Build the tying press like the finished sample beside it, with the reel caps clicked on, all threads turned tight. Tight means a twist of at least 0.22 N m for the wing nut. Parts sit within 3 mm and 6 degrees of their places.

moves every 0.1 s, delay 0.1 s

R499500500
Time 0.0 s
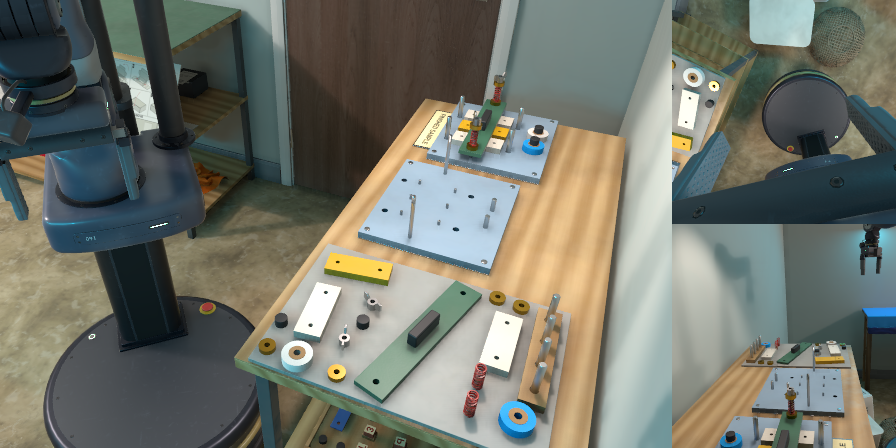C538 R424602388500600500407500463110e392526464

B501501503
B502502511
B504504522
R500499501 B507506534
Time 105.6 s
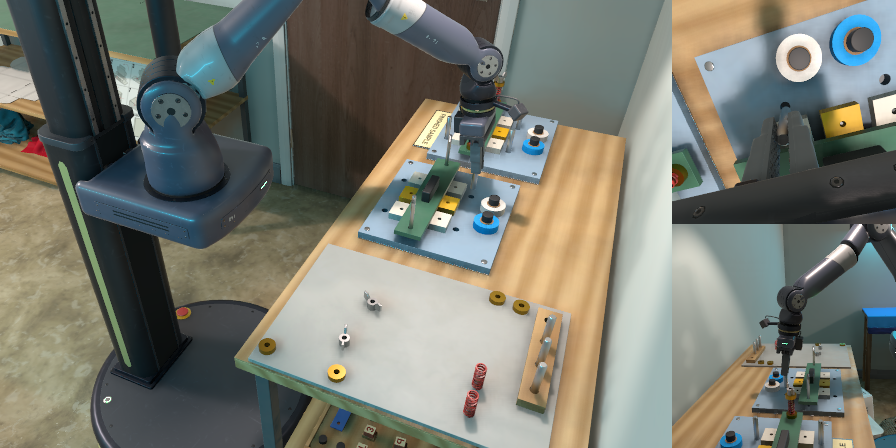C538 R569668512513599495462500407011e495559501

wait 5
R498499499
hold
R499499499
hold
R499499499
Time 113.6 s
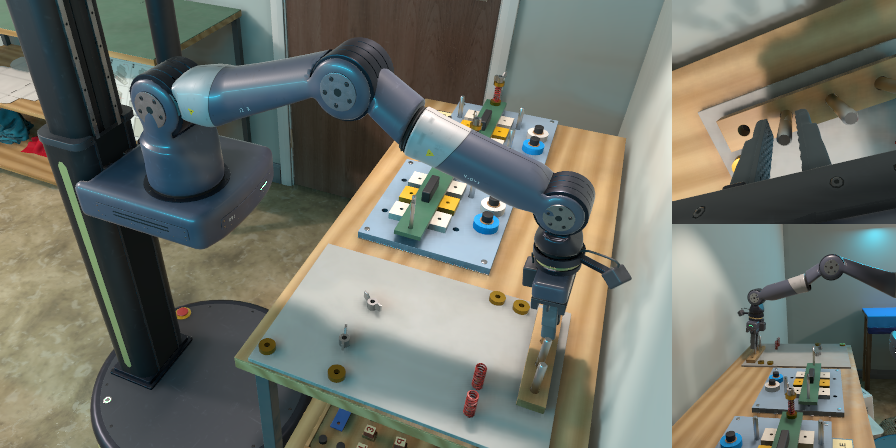C538 R582675410513599493456500410015e503588449

hold
hold
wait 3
R499495501
R499491501
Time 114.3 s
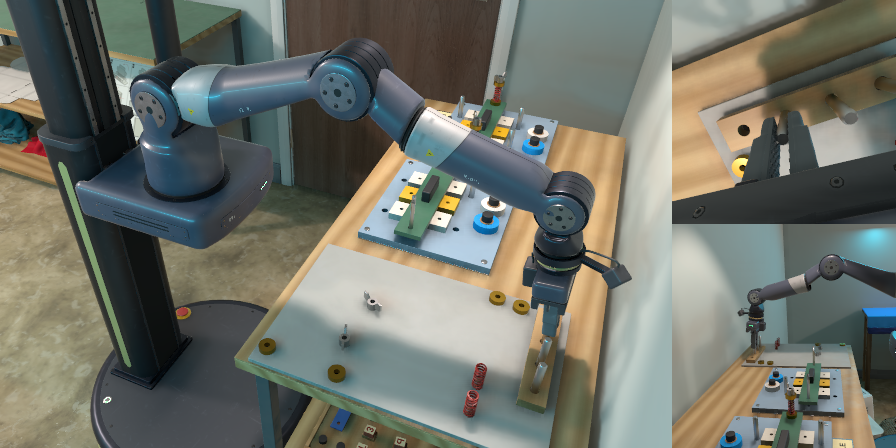C538 R582675410513599494456500410011e503588449

R499483500
R498478503
R494475516
R490479532
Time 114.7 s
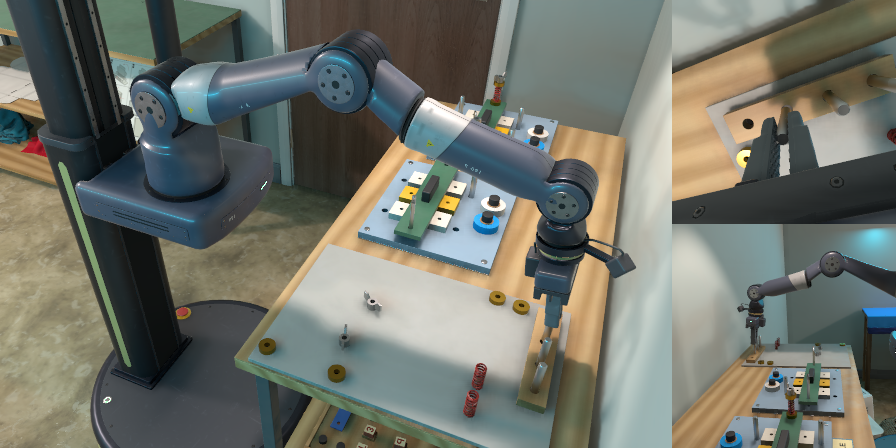C538 R582668411513599493456500410011e501581451

R486485543500499500500
R483493548
R483498551500499500500
R483500550500498500500
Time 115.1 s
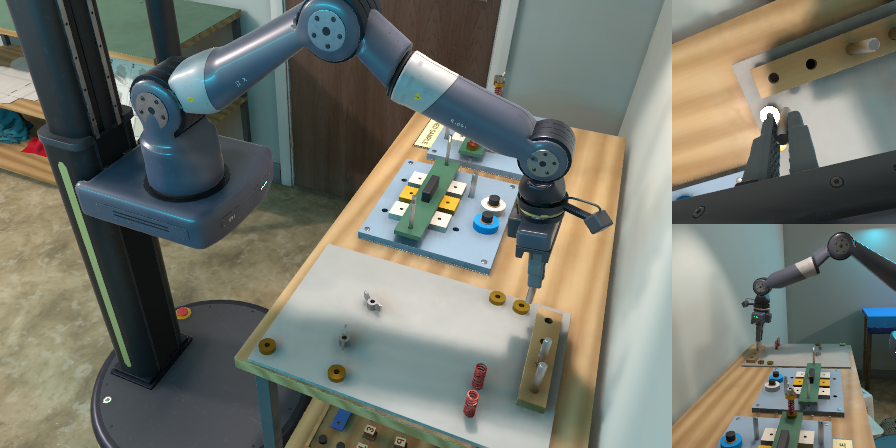C538 R576663430513599493457500410011e496565462

R483502549
R483503550501499501500
R484503550
R484503550501499500500
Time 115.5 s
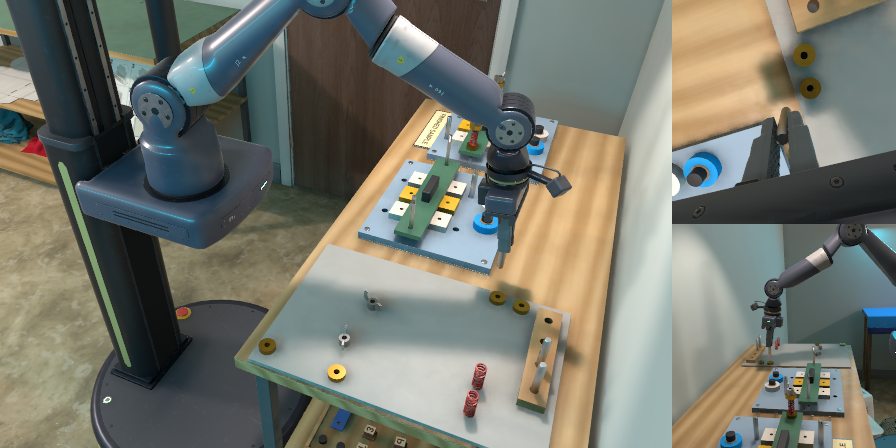C538 R568664451513599494459499409011e493557472

R483504551500498500500
R483505549
R484506544
R487505538501499500500
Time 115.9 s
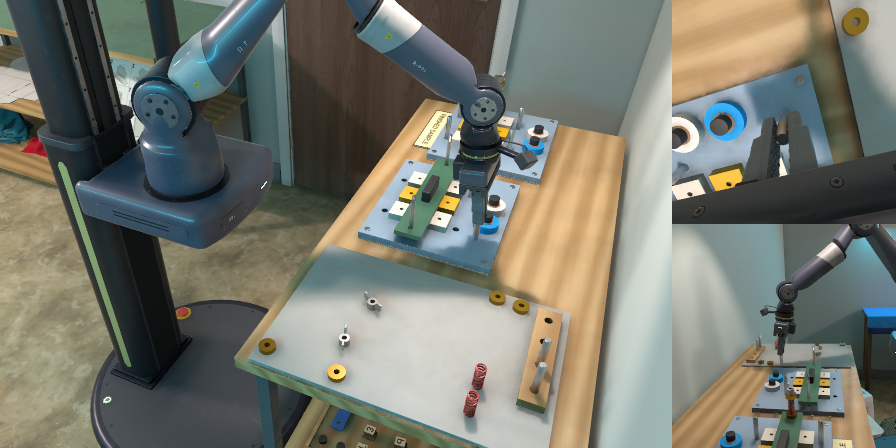C538 R561667472513599494461499408011e490552483

R490506528
R493506518
R496504508
hold
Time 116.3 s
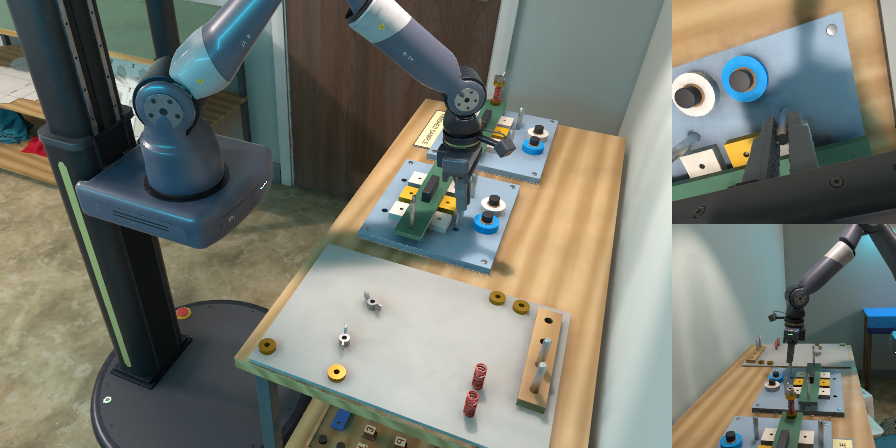C538 R557670483513599494461500408011e489551487

hold
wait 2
R499499499
R499499498
hold
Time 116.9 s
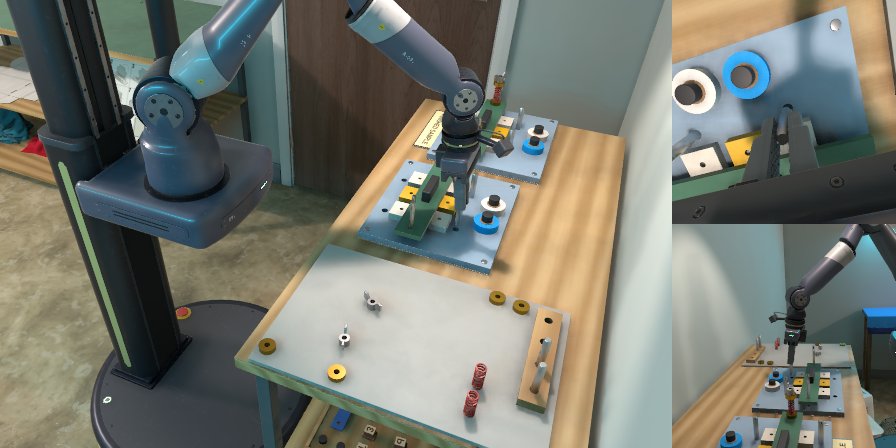C538 R557670483513599494461500408011e489551487

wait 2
R499500500
R498502500499500499500
R498504499
R498505499
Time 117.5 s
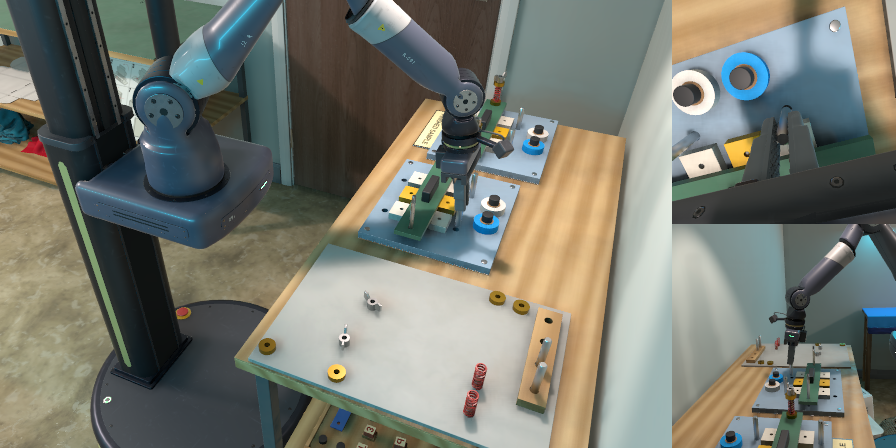C538 R557671483513599494462499408011e490552487

R498505499
R499505500
R499505500
R499505500
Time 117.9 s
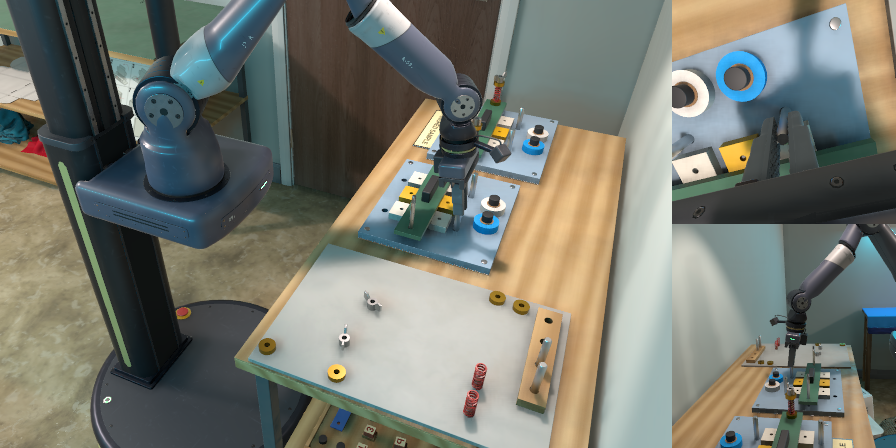C538 R557673483514599494461499408011e491553487

R499505499
R499504499
R499504499
R499504499
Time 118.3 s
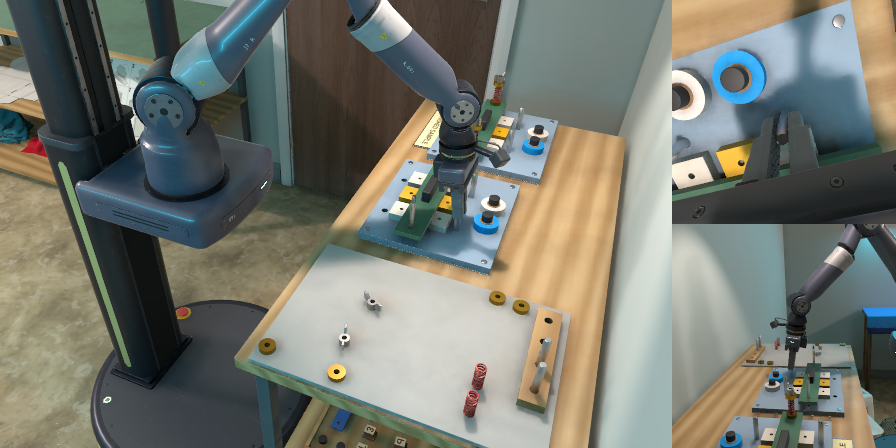C538 R557676483514599494461500408011e492554487

hold
hold
R499501499500500499510
R499501499500500499509
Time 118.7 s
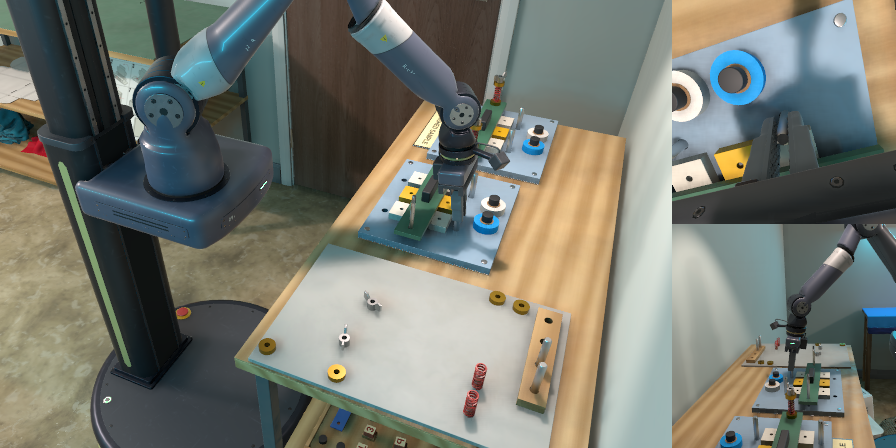C538 R557676483514599494461500408012e492555487

R499500500
hold
hold
hold
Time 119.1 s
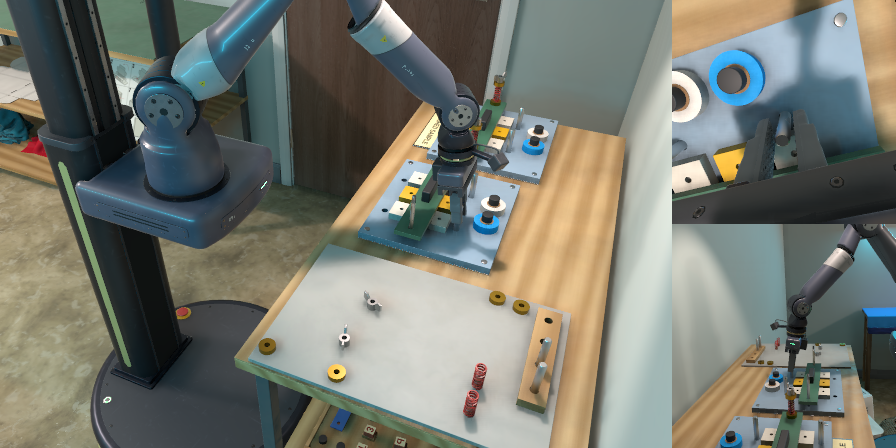C538 R557677483514599494461500408020e492555487

hold
hold
hold
R499492499
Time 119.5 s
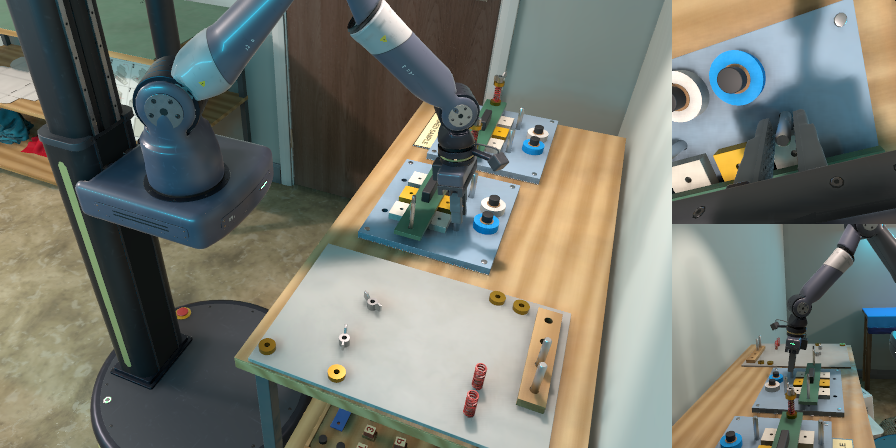C538 R557677483514599494461500408020e492555487

R499484499
R499474500
R499469497
R502470484
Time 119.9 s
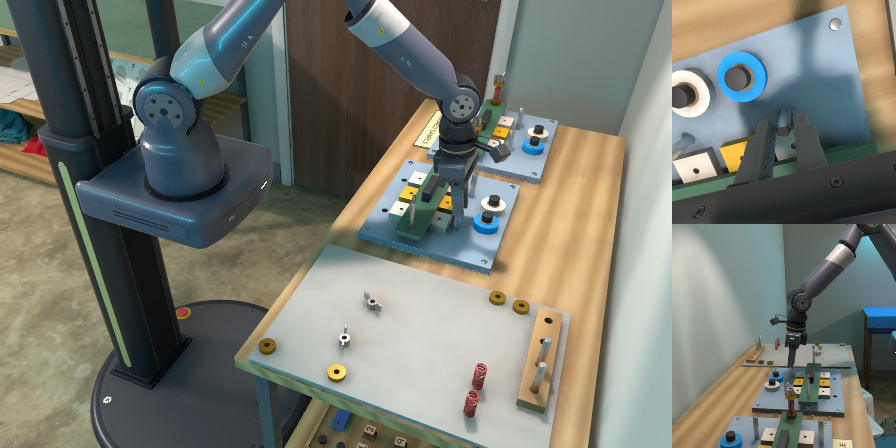C538 R557669483515599494461500408020e488550487

R506476468
R509484456500501501500
R510491451
R510495449
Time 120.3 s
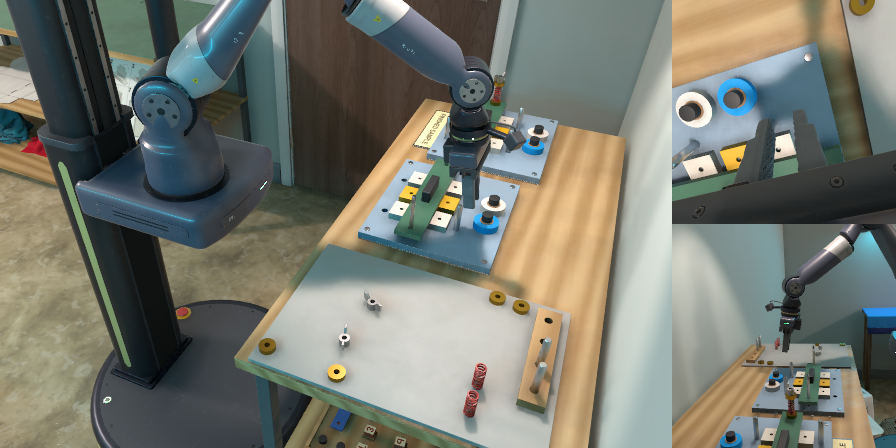C538 R561660469514599494461500408020e487549479

R510497449
R510499448500501500500
R510500449500501500504
R510500449
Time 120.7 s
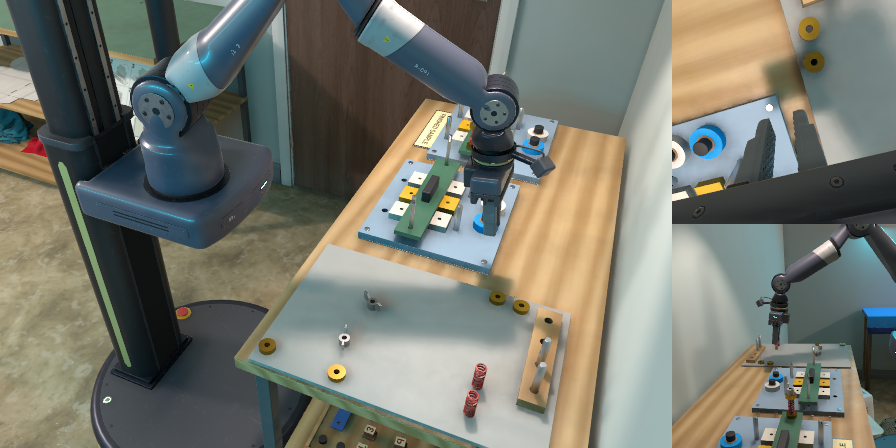C538 R566660447513599494460500408021e490555468

R510500449499501500500
R510501449
R510501449500501500500
R510502449
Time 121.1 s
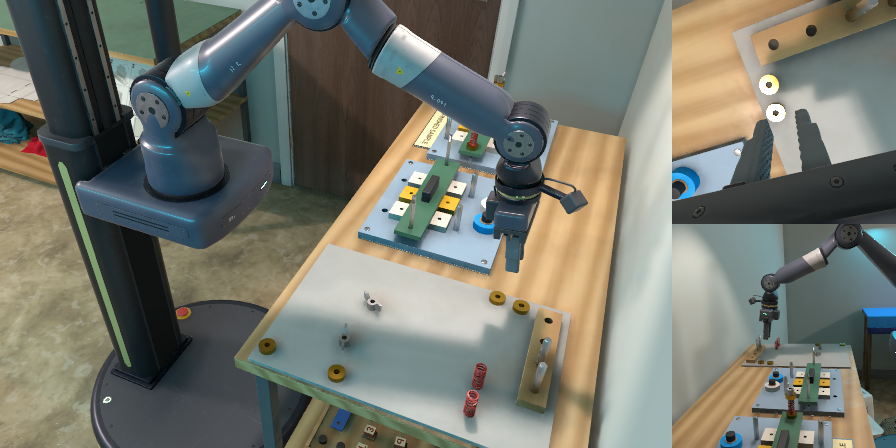C538 R571660425513599494459499409024e494565457

R509502451
R508503456
R507504462500501500500
R506505472
